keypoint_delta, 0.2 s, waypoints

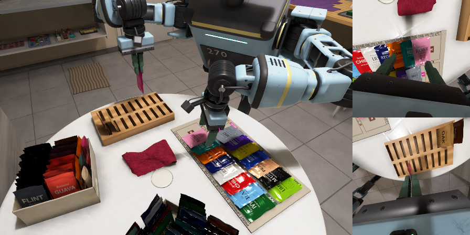R -135 382 688, -1 100 -3, -88 -2 -47, 5. L 94 487 481, -9 99 8, -13 -10 99, 76. Base. Camera 570, 0 66 75, 100 0 0

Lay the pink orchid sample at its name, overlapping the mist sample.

R527485477511498476499498481 L527476451501481533444500537 B500500500
